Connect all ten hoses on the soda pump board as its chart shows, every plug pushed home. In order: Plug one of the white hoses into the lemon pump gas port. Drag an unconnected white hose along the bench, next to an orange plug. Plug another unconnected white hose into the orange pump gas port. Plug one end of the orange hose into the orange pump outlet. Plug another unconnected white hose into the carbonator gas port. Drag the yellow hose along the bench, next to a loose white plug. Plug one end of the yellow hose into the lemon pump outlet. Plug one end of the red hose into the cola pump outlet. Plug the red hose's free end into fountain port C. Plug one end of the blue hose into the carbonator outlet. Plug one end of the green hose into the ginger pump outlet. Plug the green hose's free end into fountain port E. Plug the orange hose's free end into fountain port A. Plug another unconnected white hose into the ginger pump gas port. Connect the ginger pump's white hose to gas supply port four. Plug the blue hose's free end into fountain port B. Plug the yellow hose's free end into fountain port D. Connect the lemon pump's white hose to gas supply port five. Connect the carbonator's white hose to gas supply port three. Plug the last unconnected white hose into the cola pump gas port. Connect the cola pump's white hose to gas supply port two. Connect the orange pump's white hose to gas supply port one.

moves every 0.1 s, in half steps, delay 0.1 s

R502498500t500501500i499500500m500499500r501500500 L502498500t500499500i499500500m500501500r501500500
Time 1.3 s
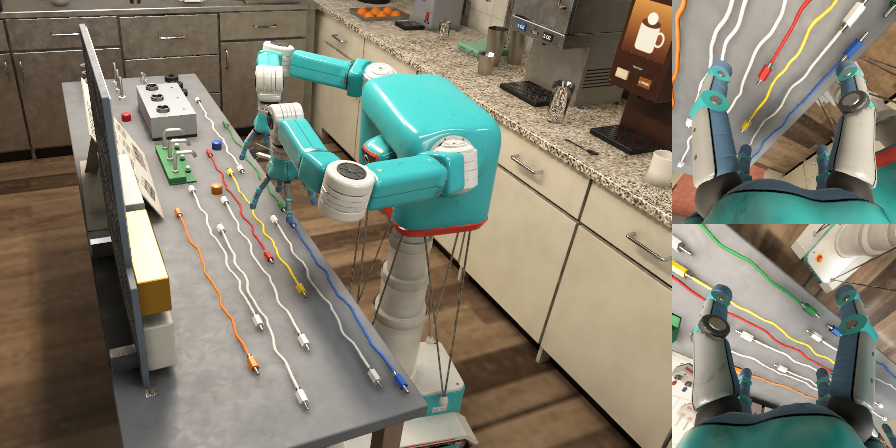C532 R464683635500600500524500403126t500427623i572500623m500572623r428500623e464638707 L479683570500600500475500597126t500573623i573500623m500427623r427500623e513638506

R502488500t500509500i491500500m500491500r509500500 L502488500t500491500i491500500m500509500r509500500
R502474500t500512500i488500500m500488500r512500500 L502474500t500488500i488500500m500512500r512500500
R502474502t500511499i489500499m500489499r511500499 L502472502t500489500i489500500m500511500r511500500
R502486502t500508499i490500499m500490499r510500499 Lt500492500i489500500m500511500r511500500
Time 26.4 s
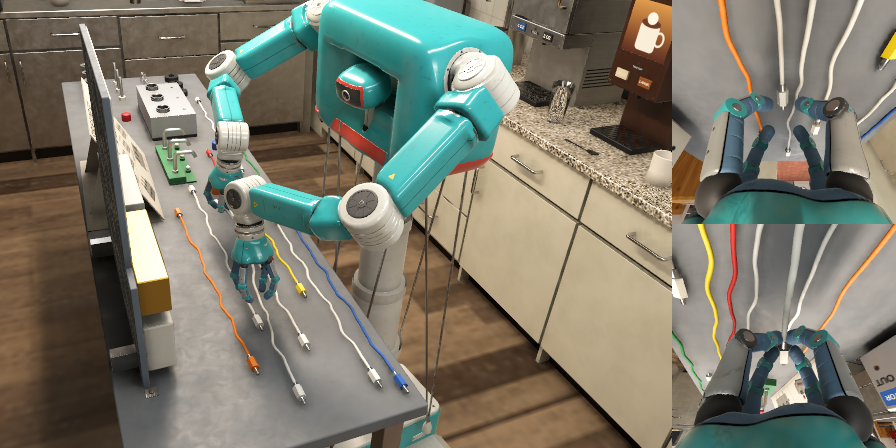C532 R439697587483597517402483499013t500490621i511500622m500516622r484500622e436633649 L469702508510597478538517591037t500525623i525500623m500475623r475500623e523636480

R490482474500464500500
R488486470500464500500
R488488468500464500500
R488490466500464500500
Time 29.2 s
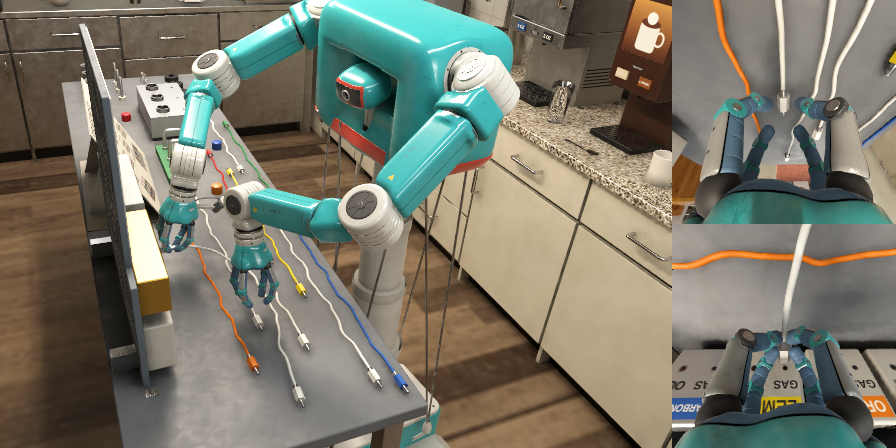C532 R416703548480597491465484408013t500490621i511500621m500516622r484500622e434624621 L468706507510597478537517591037t500525623i525500623m500475623r475500623e523637481

R492496496 L502540500
R492496496 L502530502
R492496496 L502524500
R492498496 L502520500
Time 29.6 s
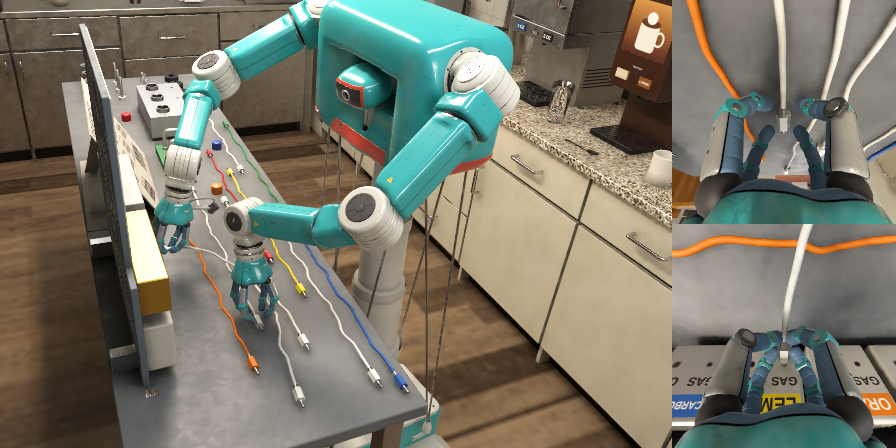C532 R414703547480597491465484408013t500490621i511500621m500516622r484500622e434624619 L468715507510597478536517592037t500525623i525500623m500475623r475500623e524640485

R492498498 L502510500
R490496498t500517489i474500481m500472482r528500481
Rt500519487i471500478m500469478r531500478 Li502500501
R492498498t500521484i468500474m500466474r534500474 Lt500503501
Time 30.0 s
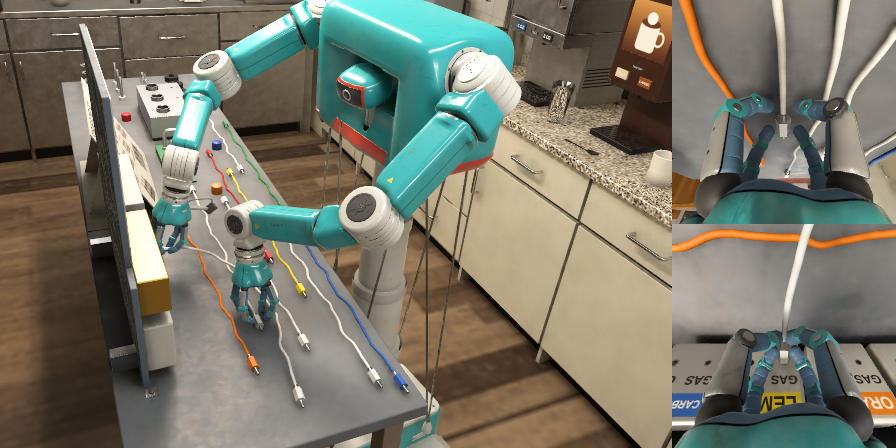C532 R413703546480598491465484408013t500490621i511500621m500516622r484500622e434624618 L468716507510597478536517592035t500523622i523500622m500475623r475500623e524641486

Rt500522483i467500472m500465473r535500472 Lt500503502i503500502
Lt500504502
Rt500522484i467500473 Lt500499502i499500502m500504500r504500500
R488498496 Lt500497501i497500501m500505500r505500500
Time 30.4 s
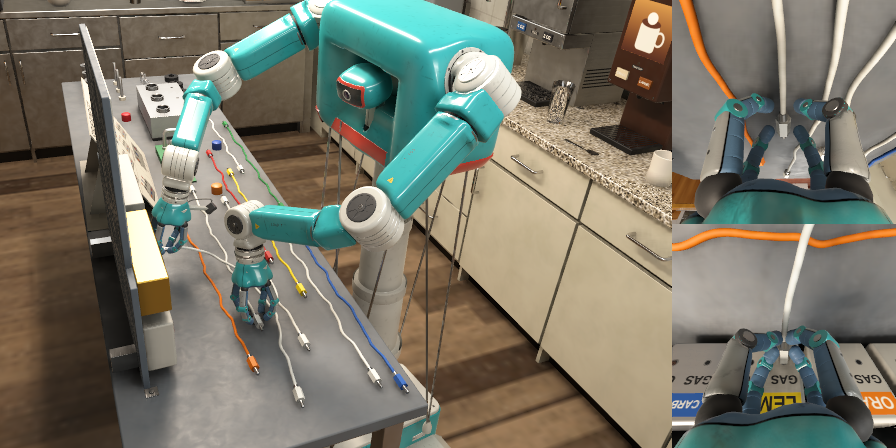C532 R413703546480598491465484408013t500490621i510500621m500516622r484500622e434624618 L468716507510597478536517592035t500523622i523500622m500475623r475500623e524641486

R482498494 Lt500496501i496500501m500505500r505500500
R482498492500500500500 Lt500495500i495500500m500505500r505500500
R480496490 Lt500496500i496500500m500505500r505500500
R480496492 Lt500496500i496500500m500505500r505500500
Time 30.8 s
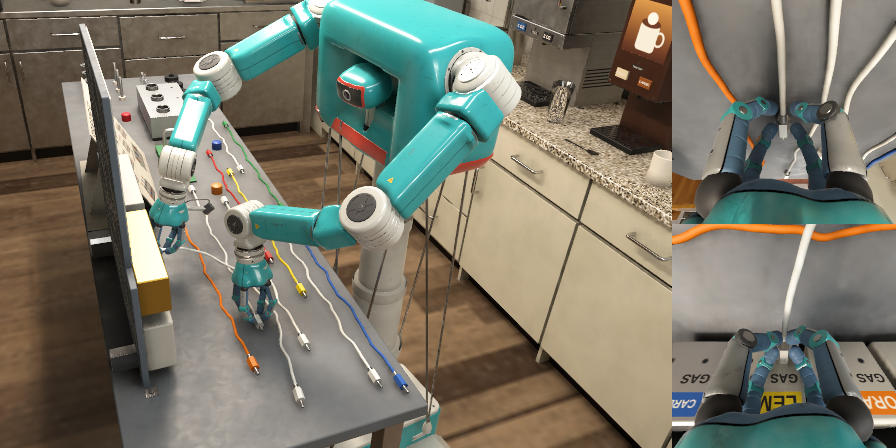C532 R412703546481598491465484408013t500490621i511500621m500516622r485500622e435624616 L468716507510597478536517592023t500517623i518500623m500481623r481500623e524641486

R480496494 Lt500497501i496500501m500505500r505500500
R480496494 Lt500497501m500500499r501500500
Lt500497500i496500500m500500499r500500499
Lt500495497i491500496m500512495r512500495
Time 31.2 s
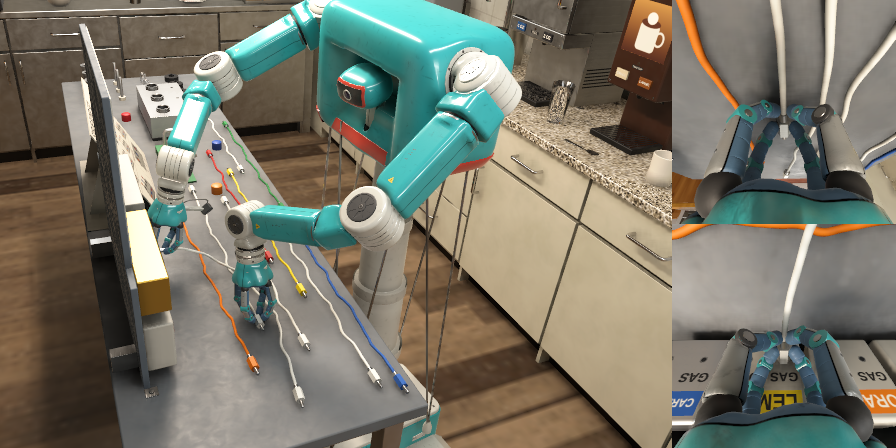C532 R411703545481598491465484408012t500490621i511500621m500516622r484500622e435624616 L469716507510597478536517592017t500513623i514500623m500482624r483500624e524641486

Lt500494497i491500495m500514495r514500494
Lt500494496i490500494m500514494r514500494
Lt500493496i489500494m500515493r515500493
Ri468500473m500466474r534500473 L500500496t500492496i487500494m500516493r516500493
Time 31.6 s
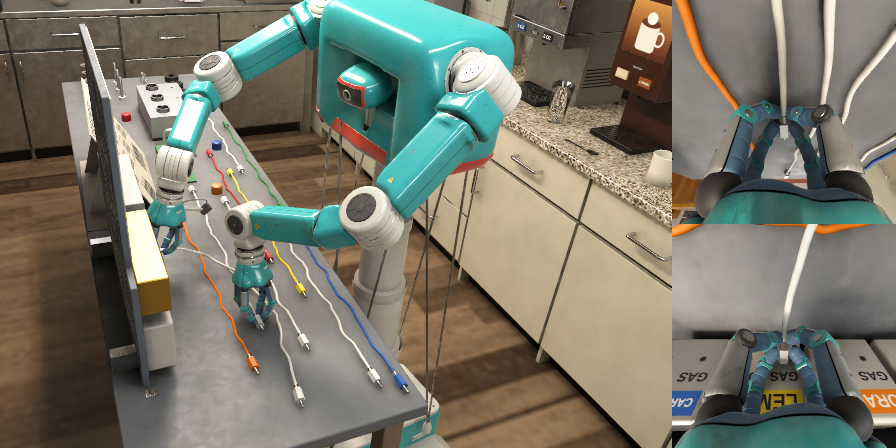C532 R410703545481598491465484408012t500490621i511500621m500516622r484500622e435624616 L469716507510597478536517592015t500512622i513500622m500484623r484500623e524641486

R494498498t500514490i476500483m500474483r526500482 L502482494t500491496i486500493m500517492r517500492
R500498502t500498498i497500496m500493495r507500495 L504464486t500491495i485500492m500519491r518500491
Rt500487501i513500501m500508500r492500500 L516460462t500490494i484500491m500520489r520500489
Rt500485502i515500502m500510501r490500501 L529468438t500489494i483500490m500521488r521500488e531480440
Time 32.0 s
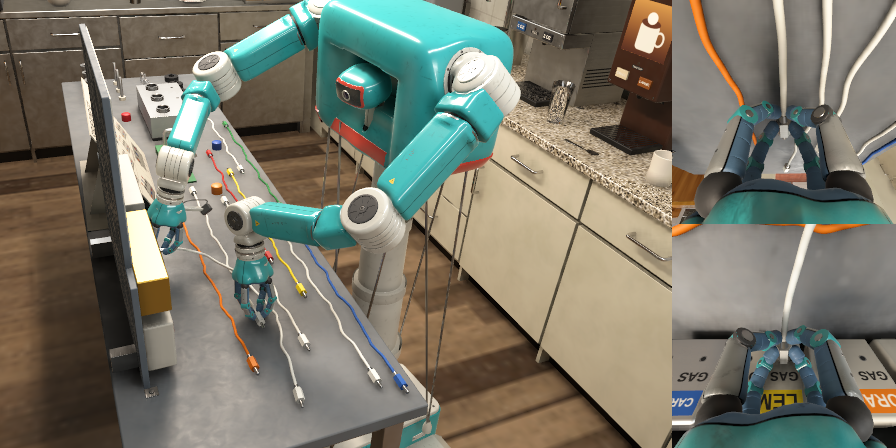C532 R410703545480598490465484408015t500488621i512500621m500516622r484500622e435624616 L469712505510597478537517591014t500511622i512500622m500484624r484500624e524640483

Rt500487503i516500503m500511502r489500502 L539482422t500488493i482500489m500522487r522500487
R504494502t500495501i507500501m500507501 L539492414i481500488m500524486r523500486
R508480504i502500500m500502500r494500501e490486508 L541496410t500487492i480500487m500525485r524500485
R516464510i499500500m500499500 L541500412500502500500t500486491i479500486m500526484r526500484
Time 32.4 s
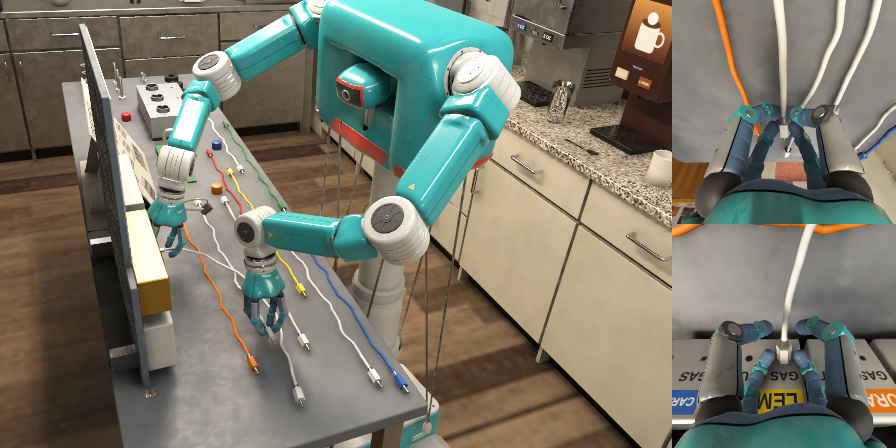C532 R411702546480597490465484408039t500474623i526500623m500527623r473500623e434623617 L478709485510597478536517592014t500511622i512500622m500484624r484500624e536636467

R528452520500506500500r501500500 L535510428t500485491i478500485m500527483r527500483
R534448530500512500500 L527520448i477500484m500528482r528500482
R528466540500522500500 L514526474t500484490i476500484m500529481r529500481
R517488544500532500500 L506528492
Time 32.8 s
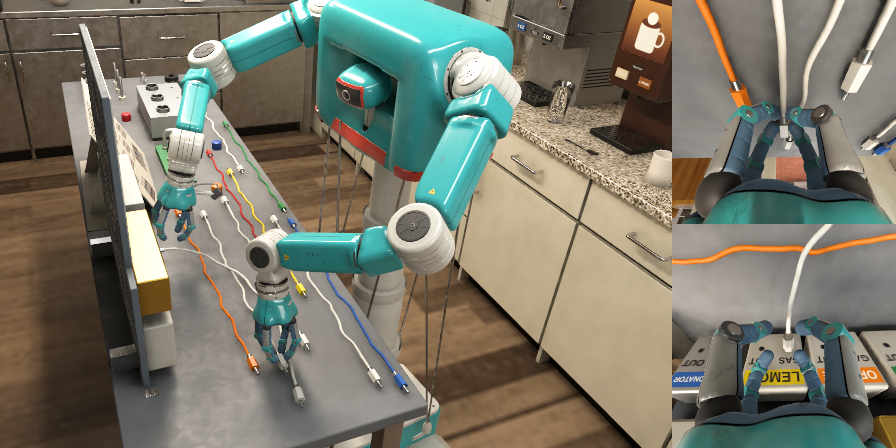C532 R416693550479597492459483410038t500474623i526500623m500525623r474500623e431619623 L483712473510597478537517591013t500511622i512500622m500484624r484500624e542635463

R511502546500536500500r501500500 L502518502t500491494i484500490m500521487r521500487
R509504546502538500500 L500504500t500504499i500500498m500505496r504500496
R509506546502538500500 Lt500513501i512500501m500493499r492500499
R507506546500536500500e498504528 Lt500514502i514500502m500490500r490500500
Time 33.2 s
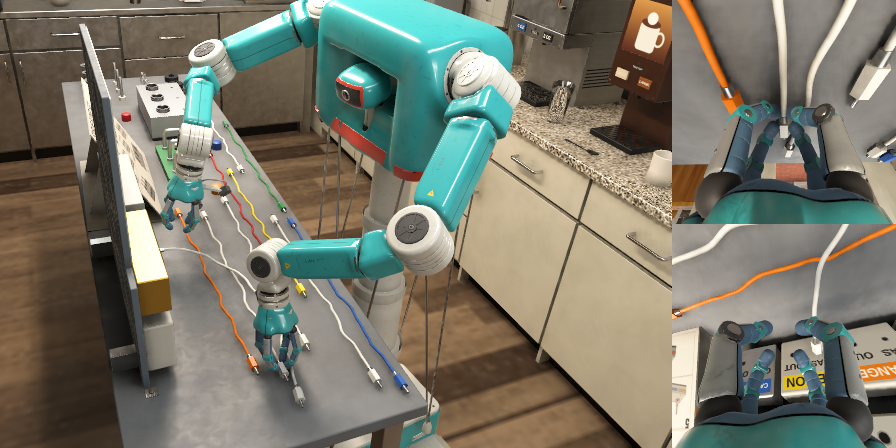C532 R419694560477597498436484425037t500474623i525500623m500525623r475500623e430621630 L483716472510597478537517591016t500513621i513500622m500483623r483500623e543636464

R507506546500536500500 Lt500511502i513500502m500490501r490500501
R509504546500536500500 L502496502t500505501i506500501m500494501r495500501
R509506546500538500500 L502490502m500499500
R507506546502538500500 L502482500t500502500i502500500e498488492
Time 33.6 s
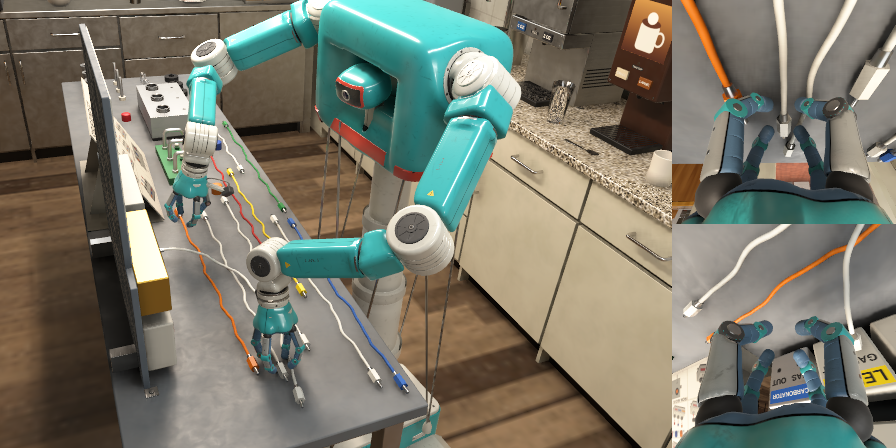C532 R420695570478597504418484445037t500474623i525500623m500525623r475500623e430622636 L483715472510597478537517591038t500525623i525500623m500474623r474500623e543636464

R509506546502536500500 L500470500t500501500i501500500
R507506544500536502500 L502460500t500499500i499500500r501500500
R507506546500538500500 L502452500t500499500i499500500
R509506546500536500500 L502452500
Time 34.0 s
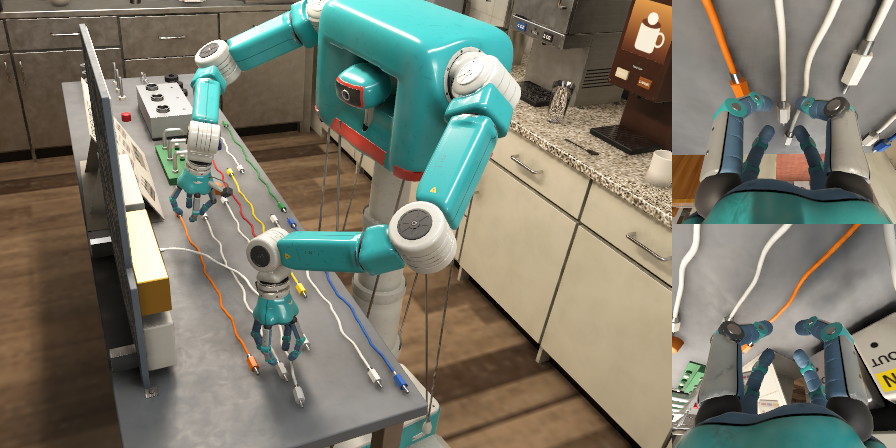C532 R421697580479597511406483470037t500474623i525500623m500525623r475500623e431624643 L484709472510597478537517591038t500526623i526500623m500475623r475500623e543633461

R509506546502536500500 L500470502
R509506546502536500500 L500488502
R507504546500538500500
R507506546500538502500 L502498500
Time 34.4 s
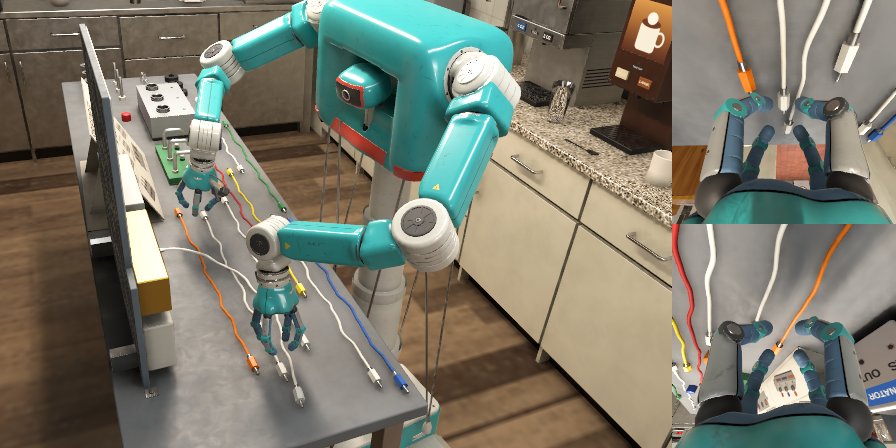C532 R423699590483597517401484497037t500474623i525500623m500525623r475500623e433627650 L483704472510597478537517591037t500525623i525500623m500475623r475500623e543631459

R507506546500536502500e506502530
R507506544500534500500
R506504538500530500500
R506502530500524500500
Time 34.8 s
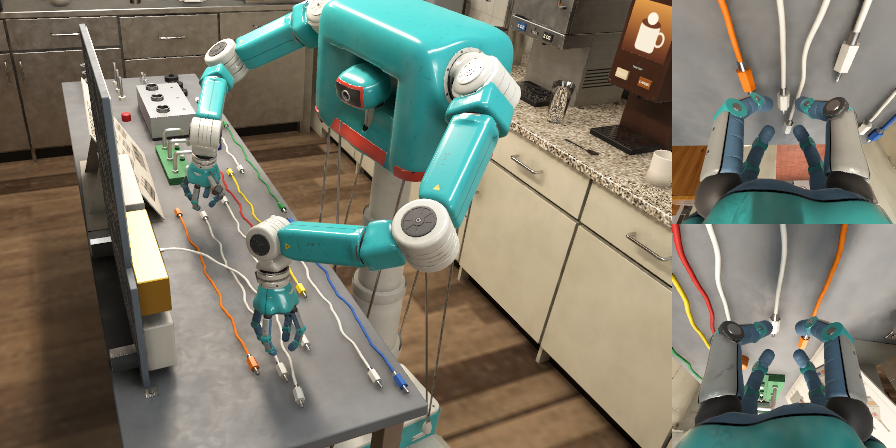C532 R424701600488597520404483523037t500474623i525500623m500525623r475500623e435627657 L483704472510597478537517591037t500525623i525500623m500475623r475500623e543631459

R502500522502516500500
R502500514502510500500
R502500506500506500500
hold
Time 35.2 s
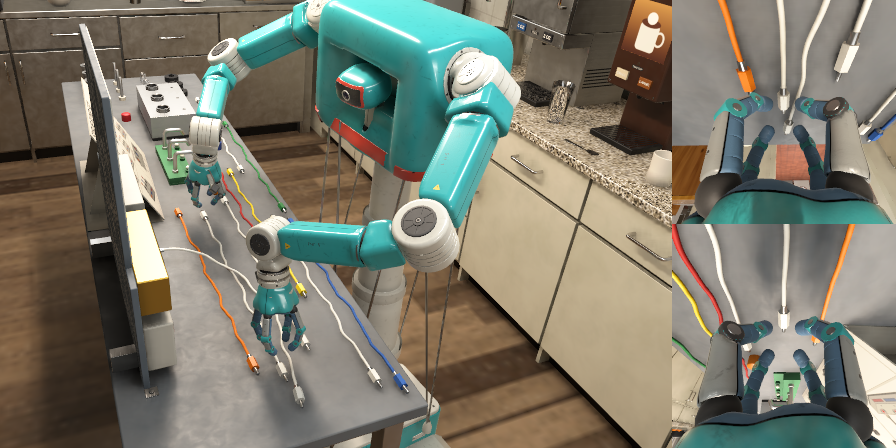C532 R425702604490597522407483534037t500474623i525500623m500525623r475500623e436628661 L483704472510597478537517591037t500525623i525500623m500475623r475500623e543631459

hold
R502512502
R502528500
R502540500
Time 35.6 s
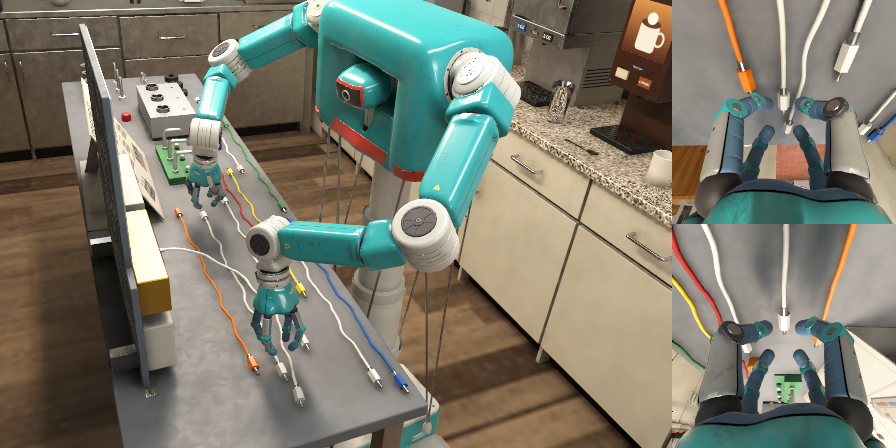C532 R425704604490597522408483534037t500474623i525500623m500525623r475500623e437628661 L483704472510597478537517591037t500525623i525500623m500475623r475500623e544631459

R500546500
R502542502
R502532500
R502524500
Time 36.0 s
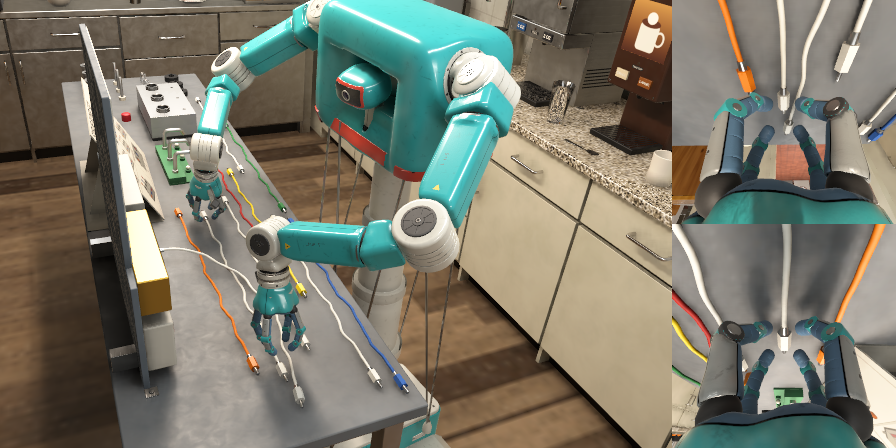C532 R425713604490597522408483534037t500474623i525500623m500525623r475500623e439633659 L483704472510597478537517591037t500525623i525500623m500475623r475500623e544631459

R502520500
R502510502
R502506504t500503501i497500500m500496500r505500500
Ri496500501
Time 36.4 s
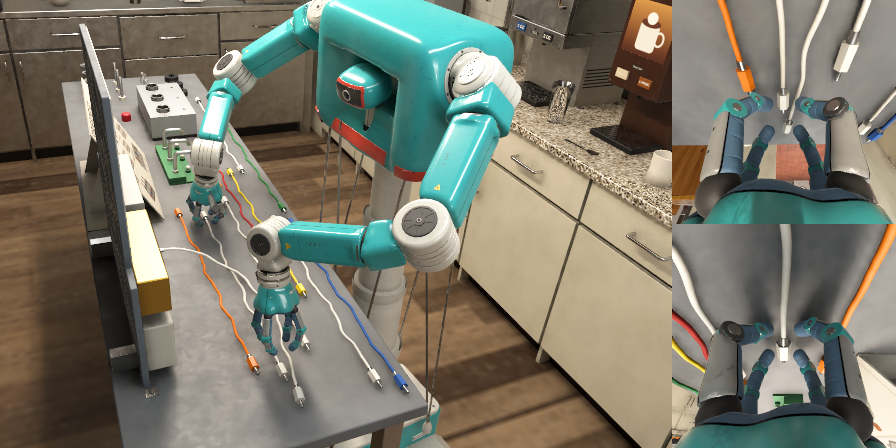C532 R425716603490597522408483534036t500476622i524500623m500525623r475500623e440635658 L484704472510597478537517591037t500525623i525500623m500475623r475500623e544631459

Rt500503501m500495500r505500500
Rt500503501i496500501m500495500r506500500
Rt500504501i496500500m500495500r506500500
Rt500504501i495500500m500495500r506500500
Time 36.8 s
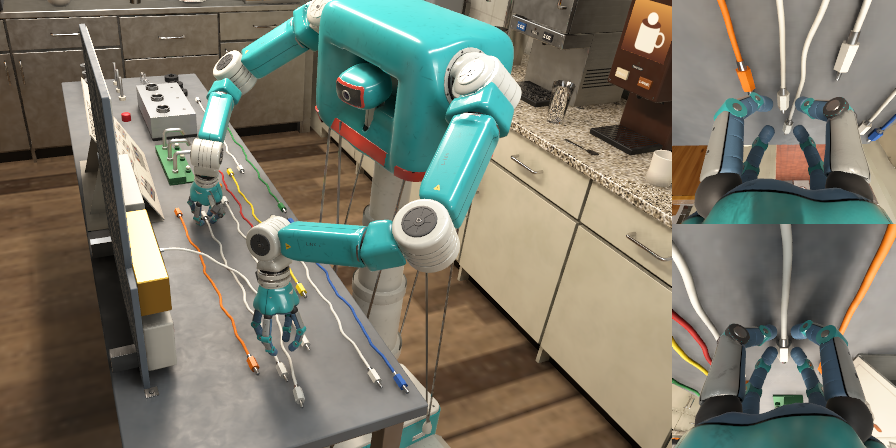C532 R425716603490597521407483534025t500481623i519500623m500520623r481500624e440635658 L484704472510597478537517591037t500525623i525500623m500475623r475500623e544631459

Rt500504500i495500500m500495500r506500499
Rt500504500i496500500m500500499r501500499
Rt500504500i496500500m500501499r500500499
Rt500499500i499500500m500498499r503500499
Rt500505497i491500495m500488495r513500494
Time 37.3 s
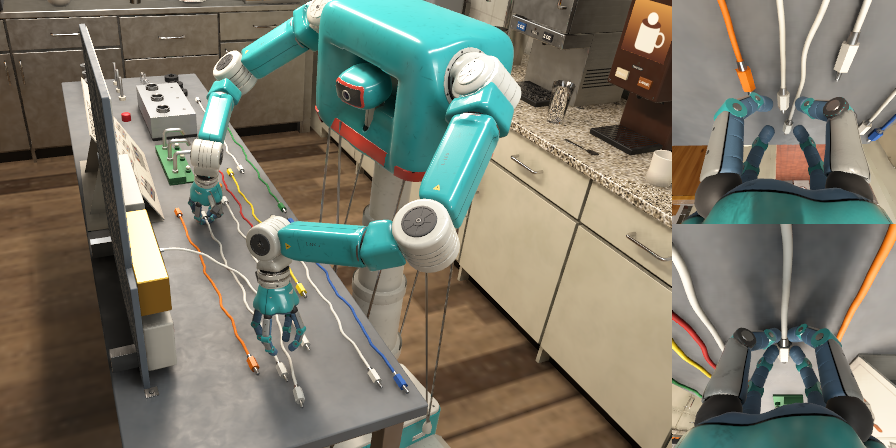C532 R425716603490597522407483534018t500487623i514500623m500519623r483500623e440635658 L484704472510597478537517591037t500525623i525500623m500475623r475500623e543631459

Rt500506497i489500495m500486495r514500494
Rt500507496i489500494m500486494r515500493
Ri488500494m500485494r515500493
Rt500508496i487500493m500484492r517500492
Rt500509495i485500492m500483491r518500491
Ri484500491m500482491r519500490
R502500504t500510494i483500490m500480489r520500489 L502496504
R502484504t500511494i482500490m500479489r521500489 L502496522
R500464504500498500500t500512494i481500489m500478488r523500488 L505496544500502500500
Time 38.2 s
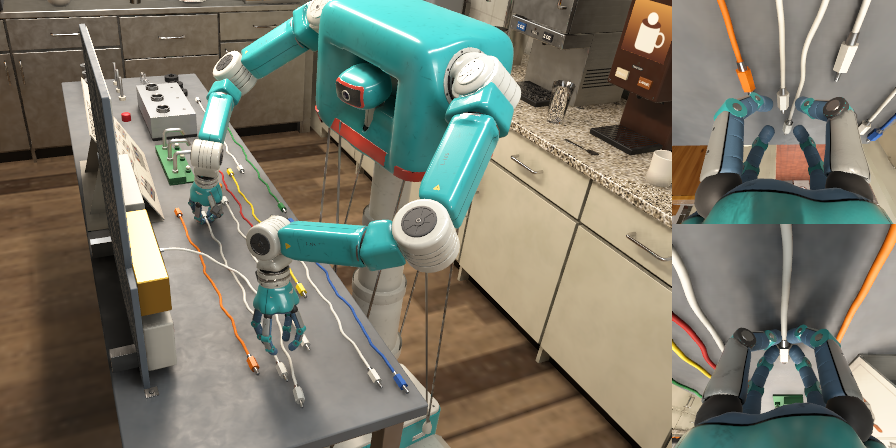C532 R425716604490597522407483534015t500488622i512500622m500516623r484500623e440635657 L484704473510597478537517591037t500525623i525500623m500475623r475500623e544631459

R500440500500492500500t500513493i480500488m500477487r524500486e482466514 L509496572500504500500
R502424500500482500500t500513492i479500487m500476486r525500485e478458516 L511494592500504500500
R502426494500474500500t500514491i478500485m500474484r526500483e478458512 L511494602500504500500
R504438484500468500500t500515491i477500485r527500483 L511494608500504500500
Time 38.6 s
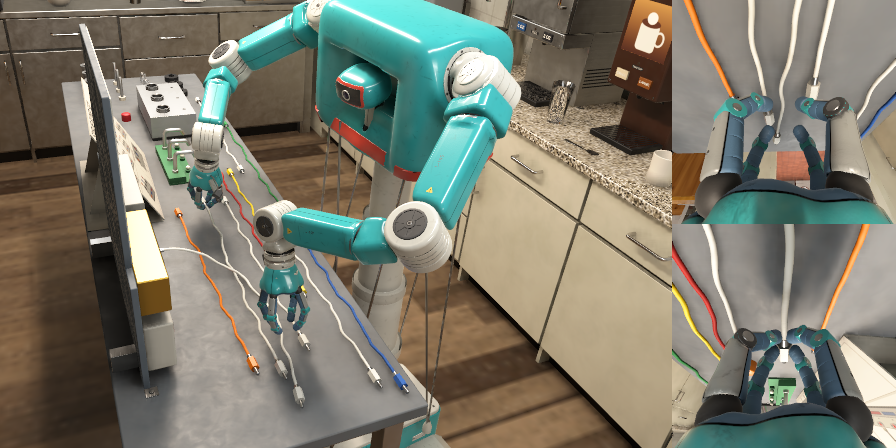C532 R425703604488597521405483525014t500489622i512500622m500516623r485500623e437629660 L485703489509597478540517590037t500525623i525500623m500475623r475500623e541634463

R506454470500464500500t500516490i476500483m500472482r528500481 L511494608500504500500e469524542
R507468456500464500500 L511494606e467522548
R509480444500464500500 L511494606500504500500e467524554
R509486436500464500500 L511494608500504500500
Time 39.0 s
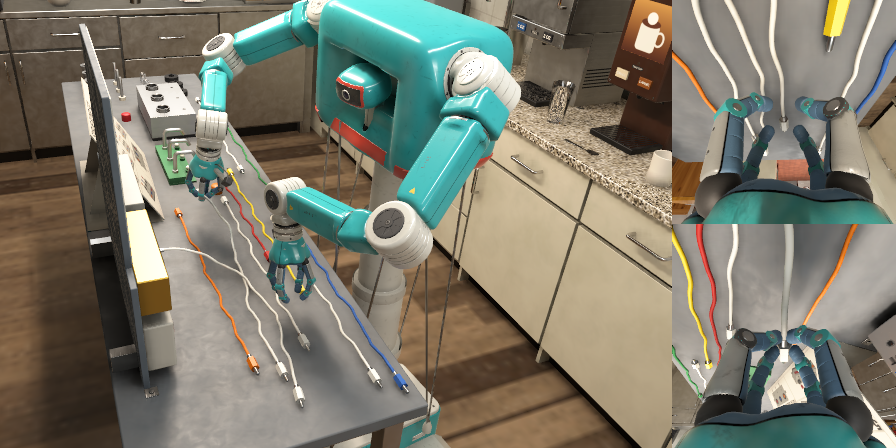C532 R426695596483597517402482499014t500489622i512500622m500516623r485500623e433624658 L488702513509597477542517589037t500525623i525500623m500475623r475500623e535640472

R511490434500464500500 L511494598500504500500
R509490430500464500500 L509494588500504500500
R511494430500464500500 L507496566
R511494428498464500500 L507496544
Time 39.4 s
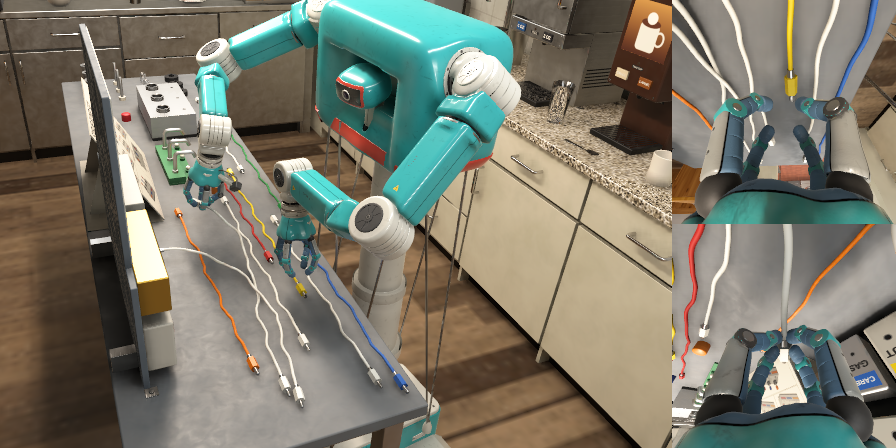C532 R427693581479597512406483472014t500489622i512500622m500516623r485500623e431624646 L490702533508597477545517588037t500525623i525500623m500475623r475500623e529645485

R511494430498464500500 L504496522
R511494430500464500500
R511494430500464500500 L502498500
R511492430498464500500
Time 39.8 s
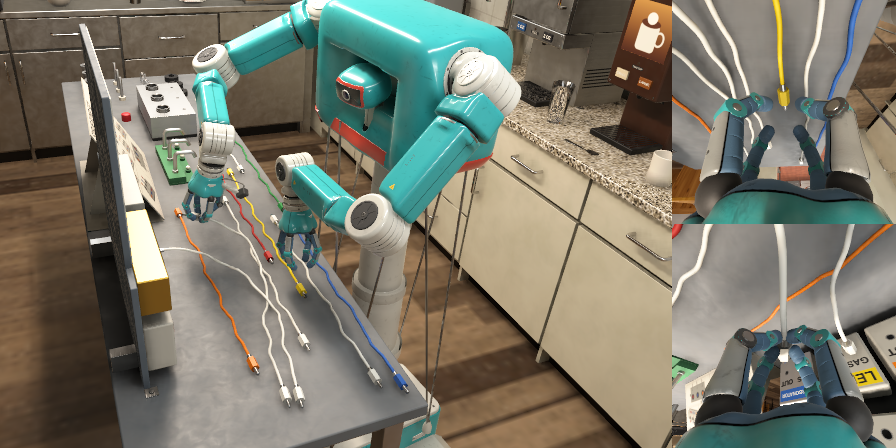C532 R430693565477597506417483448014t500489622i512500622m500516623r485500623e431625633 L490701537508597477544517588037t500525623i525500623m500475623r475500623e527646490

R511492430498464500500
R511494430500464500500e507488440
R511494428500464500500e509486438
R511494430500464500500
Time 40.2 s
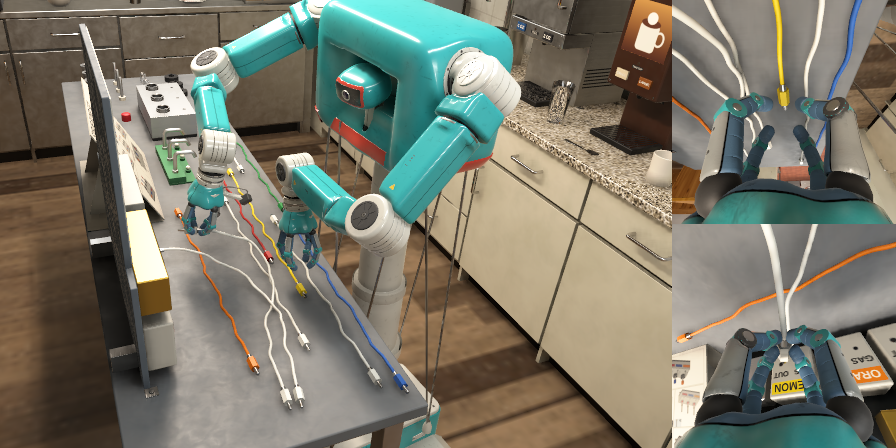C532 R431692549476597499434483427014t500489622i512500622m500516623r485500623e433623621 L490702537508597477545517588037t500525623i525500623m500475623r475500623e527646490

R511494430498464500500
R507498430498464502500
R501510434500468502500
R495524442500474500500t500517489i474500482m500470480r530500479
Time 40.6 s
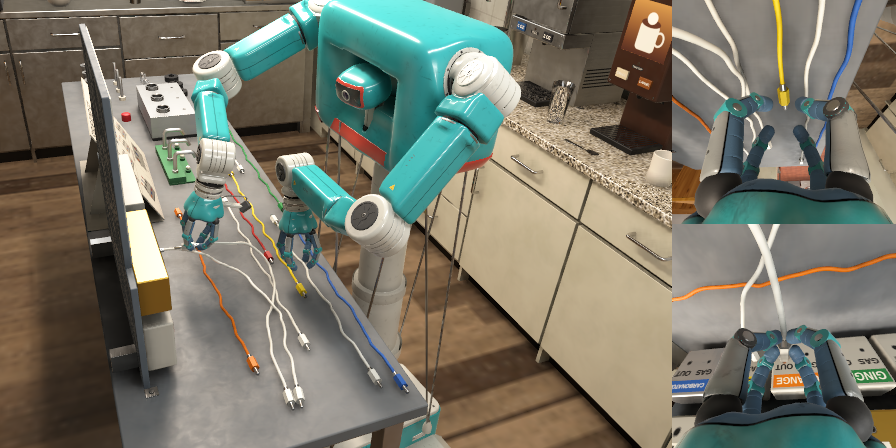C532 R433692534477597493456483412014t500489622i512500622m500516623r485500623e436621608 L490701537508597477545517588037t500525623i525500623m500475623r475500623e527646490

R488536460498484500500
R482542480498492500500t500519486i471500478m500467476r533500475
R484538492t500522484i468500474m500464472r536500471
R488526494t500519487i471500478m500467476r533500475
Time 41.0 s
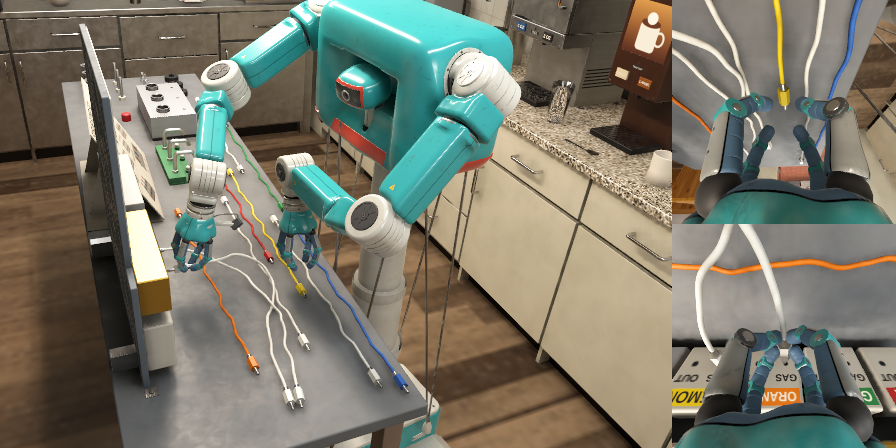C532 R430701526478597490466483408014t500489621i512500622m500516623r485500623e443624600 L490702537508597477545517588037t500525623i525500623m500475623r475500623e527646490

R494512498t500515490i476500483m500472481r529500481
hold
hold
Rt500516490
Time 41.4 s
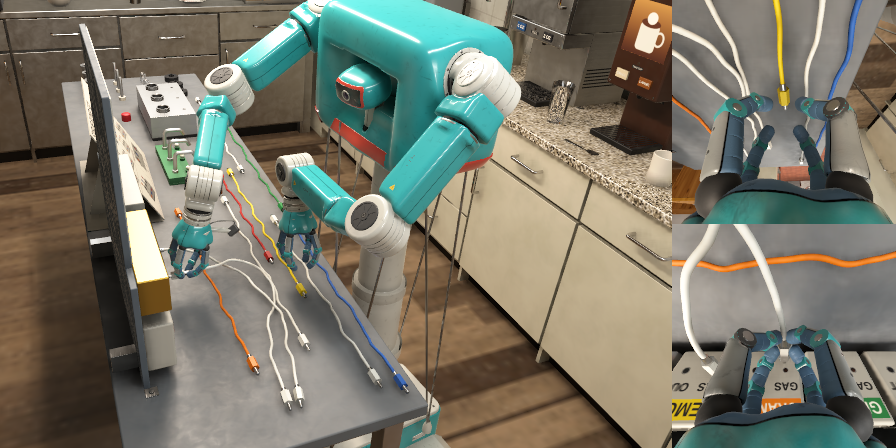C532 R428703525478597490466482408014t500489621i512500622m500516623r485500623e445625598 L490702537508597477545517588037t500525623i525500623m500475623r475500623e527646490

hold
hold
hold
hold
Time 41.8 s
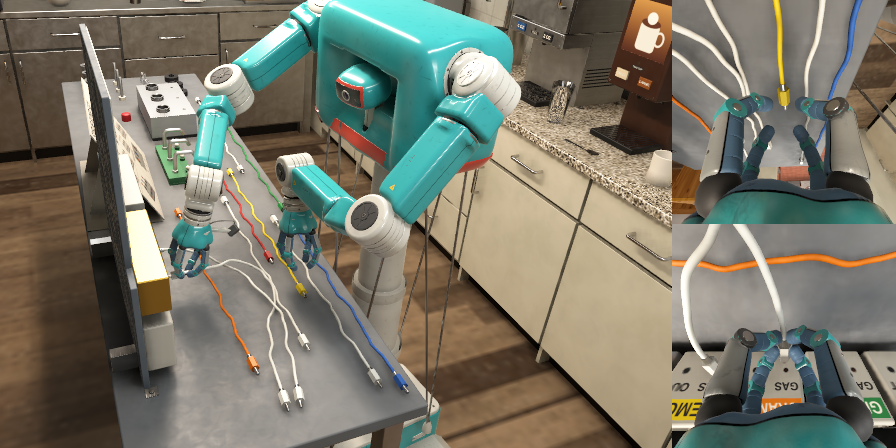C532 R428703525478597490466482408014t500489621i512500622m500516623r485500623e445625598 L490702537508597477545517588037t500525623i525500623m500475623r475500623e527646490

R494496494500502502500
R486494486498502502500
R486494486
R488496492
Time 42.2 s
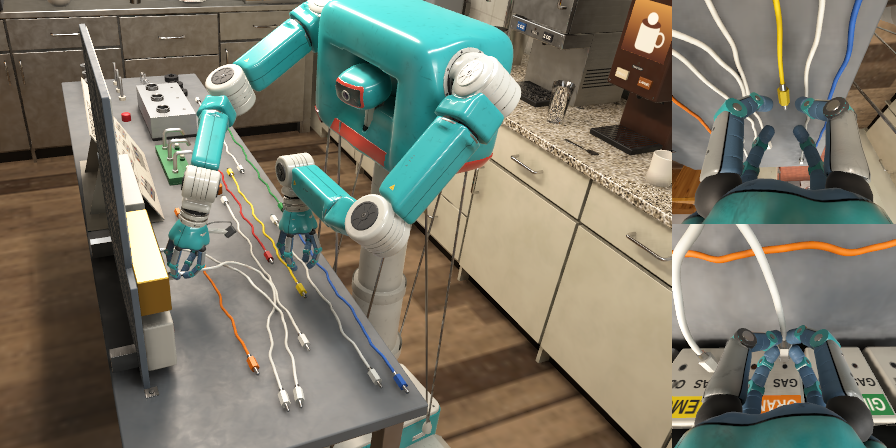C532 R426703524477597489465481408014t500489621i512500622m500516623r485500623e446625597 L490702537508597477545517588037t500525623i525500623m500475623r475500623e527646490

R490496496
R492496498
R494496496
R492498496
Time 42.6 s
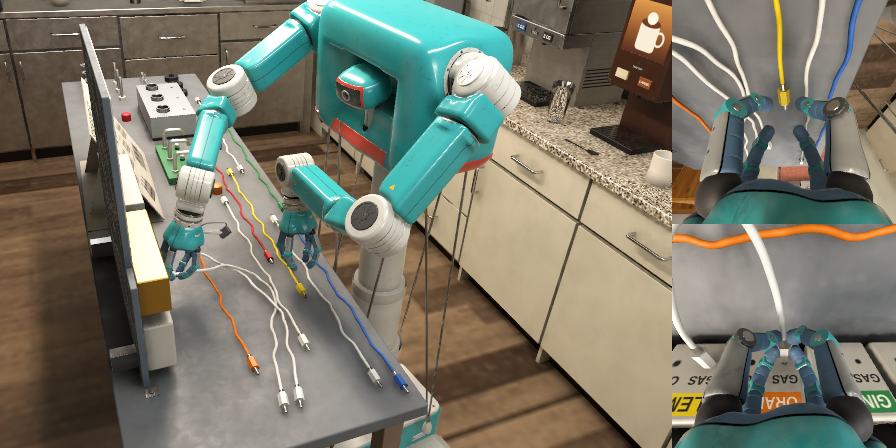C532 R424703522477597489465481408014t500489621i512500622m500516623r485500623e447625595 L490702537508597477545517588037t500525623i525500623m500475623r475500623e527646490

R492498496
R490498496t500518488i472500480m500469478r532500477
Rt500520485i470500476m500466474r535500473
Rt500523484i467500473m500463471r537500470
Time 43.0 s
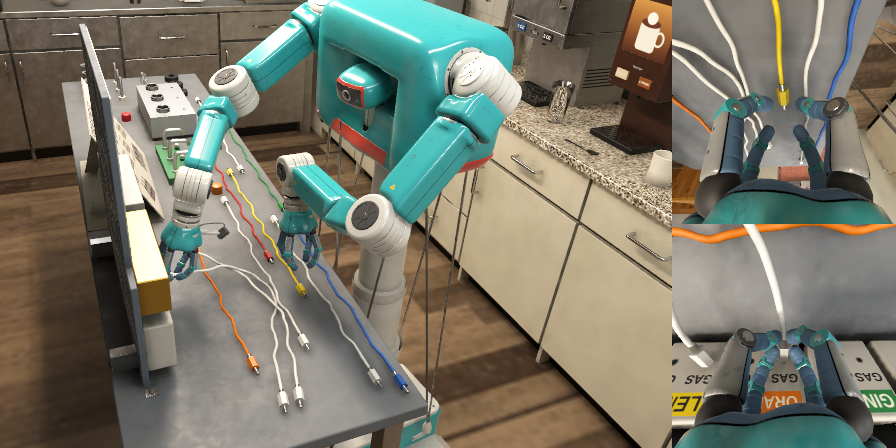C532 R423703522478597489465482408014t500489621i512500622m500516623r485500623e448625594 L491701537508597477544517588037t500525623i525500623m500475623r475500623e527646490

hold
Rt500522484
R498496500
R494498498
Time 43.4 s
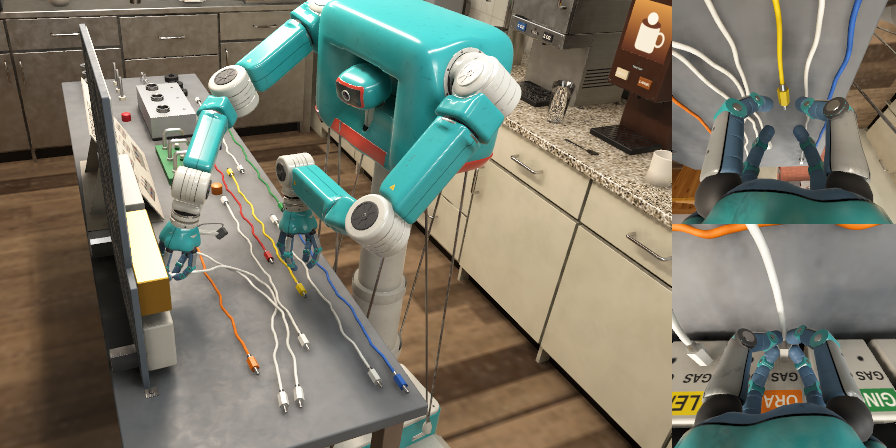C532 R422703522477597489465481408013t500490621i511500622m500516623r485500623e448625594 L491701537508597477545517588037t500525623i525500623m500475623r475500623e527646490

R488498496
R484498492
R480498490
R478496492
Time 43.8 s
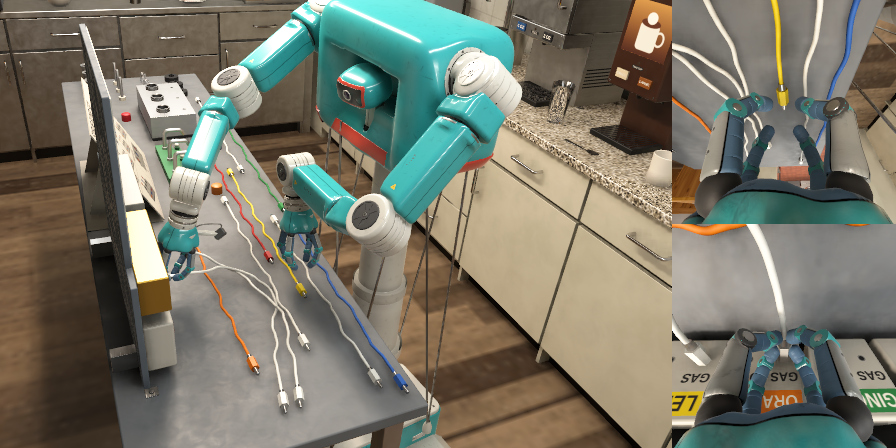C532 R421703521478597490464482408013t500489621i512500622m500516623r485500623e449624592 L491701537508597477544517588037t500525623i525500623m500475623r475500623e527646490

R476496492
hold
hold
hold
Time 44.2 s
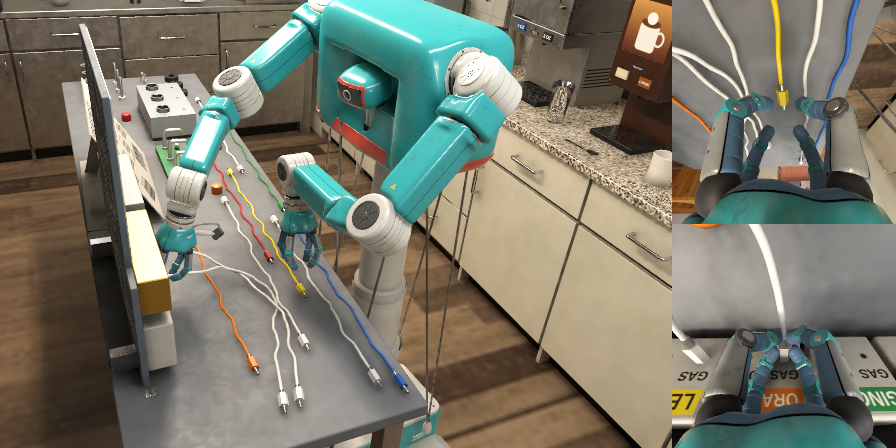C532 R420703521478597490465482408013t500489621i512500622m500516623r485500623e451624591 L491701537508597477544517588037t500525623i525500623m500475623r475500623e527646490

hold
R492498498t500519486i470500477m500467475r534500474
R498498500t500507495i485500490m500482488r519500488
R500498502t500491501i506500500m500502498r498500498
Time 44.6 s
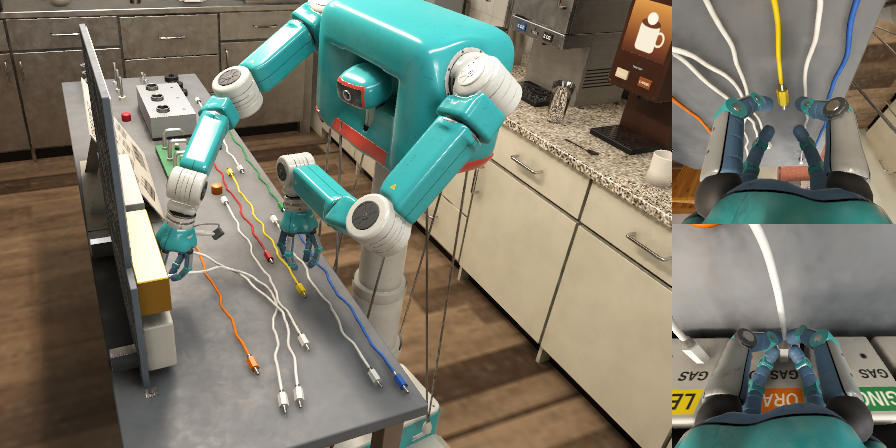C532 R420703521478597489465482408013t500489621i512500622m500516623r485500623e450624591 L491701537508597477544517588037t500525623i525500623m500475623r475500623e527646490

Rt500486502i513500501m500509500r490500500
Rt500485502i515500501m500510500r489500500
R502494502t500491501i511500502m500510501r489500501
R508482504t500498500i504500501m500504500r494500500
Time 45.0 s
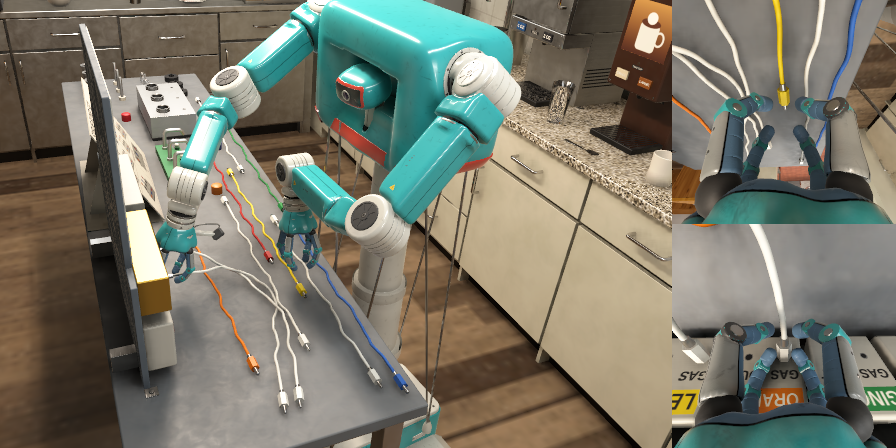C532 R421703521477597489465481408035t500475623i524500622m500523623r477500623e449624592 L490701537508597477545517588037t500525623i525500623m500475623r475500623e527646490

R514466510e470482520
R524452520500504500500m500499500r501500500
R528446534500512500500
R517464550500522500500
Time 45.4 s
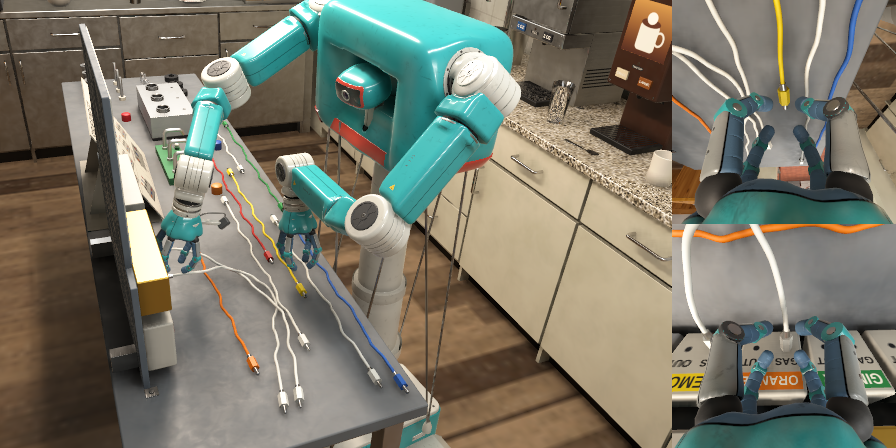C532 R424695524477597489463481409038t500475623i526500623m500526623r473500623e443621597 L490702537508597477545517588037t500525623i525500623m500475623r475500623e527646490

R499486564500530500500
R489502568498534500500r501500500
R485506568498536500500
R485506568500536500500
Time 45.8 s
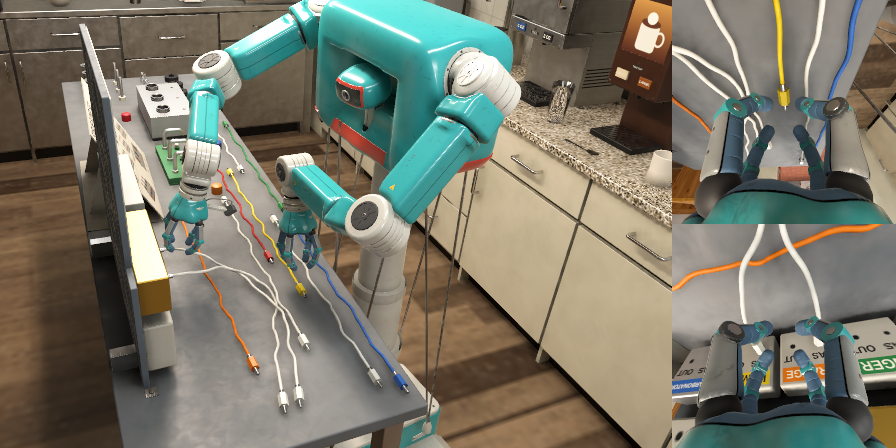C532 R424693538474596494443480420037t500475623i525500623m500525623r474500623e436621609 L490702537508597477545517588037t500525623i525500623m500475623r475500623e527646490

R487506566500536500500
R487506566498536500500e487504550
R485506568498536500500
R485506568500536500500
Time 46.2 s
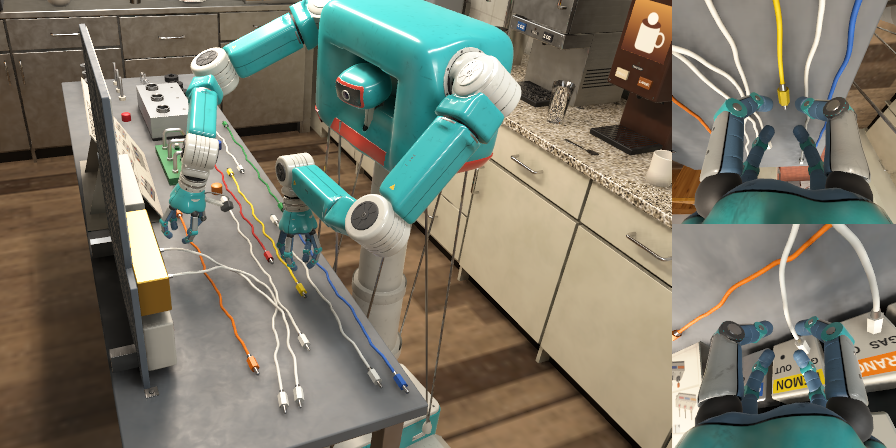C532 R420695552473596500424479439037t500475623i525500623m500525623r475500623e433623620 L490701537508597477544517588037t500525623i525500623m500475623r475500623e527646490

R487506566500536500500
R487504566498536500500
R485504568498536500500
R485506566498536500500
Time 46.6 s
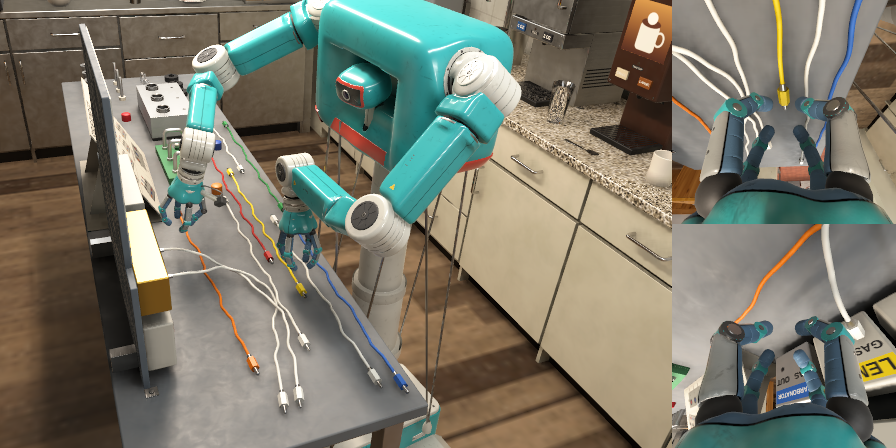C532 R417697567474596506410479462037t500475623i525500623m500525623r475500623e432624632 L490702537508597477545517588037t500525623i525500623m500475623r475500623e527646490

R485508566500536500500
R485506566500536500500e499498548
R485504568498536500500
R485506568498534500500
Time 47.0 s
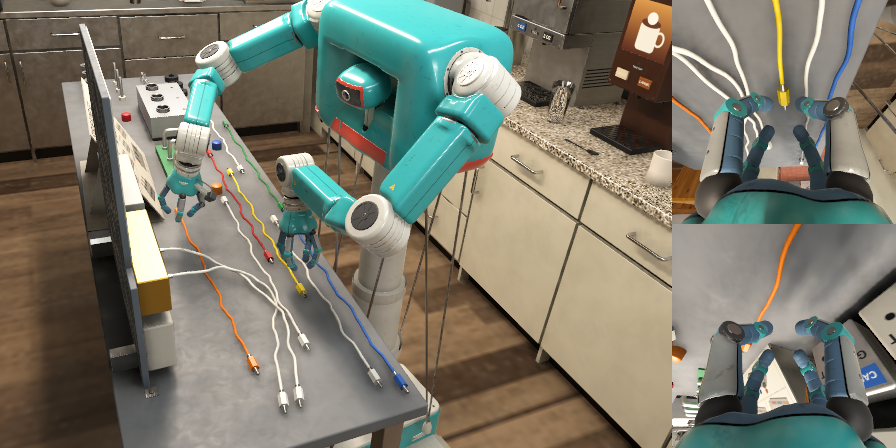C532 R413698582477597512403478488037t500475623i525500623m500525623r475500623e432625643 L490702537508597477545517588037t500525623i525500623m500475623r475500623e527646490

R485506568500536500500
R485506566500536500500
R485504566500534500500
R487504558498530500500
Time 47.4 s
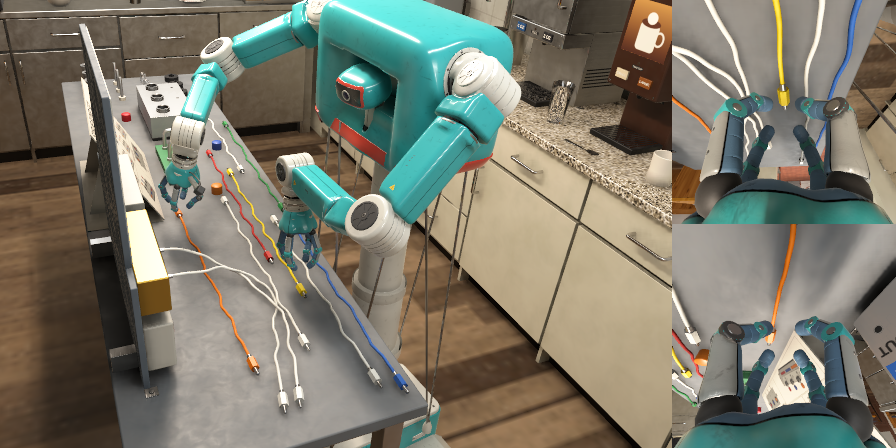C532 R410700596481597517403478514037t500475623i525500623m500525623r475500623e433625654 L490701537508597477545517588037t500525623i525500623m500475623r475500623e527646490

R491504548498526500500
R494502534500518500500
R494500522500512500500
R498498510
